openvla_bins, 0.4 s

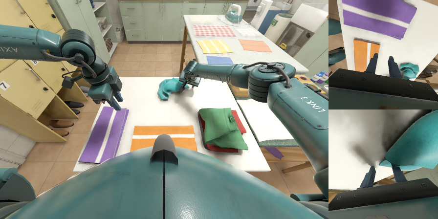R 154 -156 755, 13 13 98, -92 -34 17, 46. L -168 -23 441, 10 54 84, 0 -84 54, 30. Base. Head 0 52. Camera 1334, 0 -62 -78

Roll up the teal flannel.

128 128 129 128 128 128 106 128 128 128 128 128 128 69 128 128 128 128 128
